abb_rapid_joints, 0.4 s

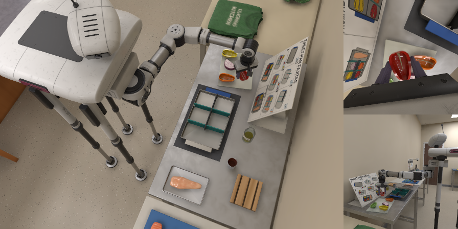R joints -84 95 89 85 85 91 52, 673 382 87, 0 0 -100, -80 -60 0, 49. Torso joints 651. Base. Camera 722 -508 1361, -23 38 -90, 93 37 -8
MoveAbsJ [-84.2,94.7,89.3,85.3,85.5,90.8,52.3], vmax, fine, tool0;
g_MoveTo 49.3;
Set_torso [650.9];
Set_base [0.0,0.0,0.0];

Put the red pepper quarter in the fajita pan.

MoveAbsJ [-89.2,96.3,88.1,95.8,83.4,90.8,15.6], vmax, fine, tool0;
g_MoveTo 46.1;
Set_base [-0.1,0.2,0.0];
